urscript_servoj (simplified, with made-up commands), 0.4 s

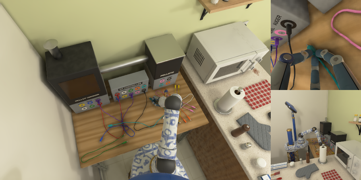R joints 26 58 -15 102 -85 -59 -152, 573 -161 16, 62 47 -63, -51 -38 -77, 8, tips 0 -18 147, 10 2 149, -9 2 149. Torso joints 587. Base. Camera 9 180 1335, 47 -15 -87, -32 -95 -1
servoj([0.4519, 1.0090, -0.2619, 1.7803, -1.4909, -1.0254, -2.6456])
rq_move(240)
set_thumb([0.000, -0.018, 0.147])
set_index([0.010, 0.002, 0.149])
set_middle([-0.009, 0.002, 0.149])
set_torso([0.587])
set_base([0.000, 0.000, 0.0000])

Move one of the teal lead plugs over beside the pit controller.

servoj([0.4437, 0.9702, -0.2702, 1.7977, -1.5140, -1.0252, -2.6113])
rq_move(255)
set_thumb([0.000, -0.017, 0.147])
set_index([0.004, 0.006, 0.148])
set_middle([-0.003, 0.006, 0.148])
